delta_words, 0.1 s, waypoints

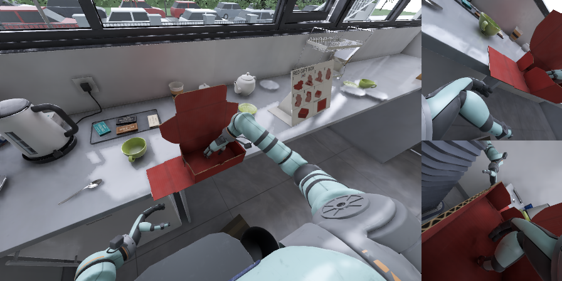R 40 517 385, -8 99 14, -91 -2 -40, 41, tips 13 14 103, 17 67 105, 4 69 106. L -138 546 140, 89 22 40, 45 -44 -78, 72, tips 12 3 104, 17 -82 105, 3 -82 105. Base. Head -25 42. Camera 1382, 3 74 68, 100 -5 0

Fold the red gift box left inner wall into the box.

R right 2 down 15 away 3 tipnear 1 open 4t500497501i500501501m500500500 L left 12 up 12 away 30 tipaway 0 open 1t500499500i500500500m500500500 B500500500 E503499
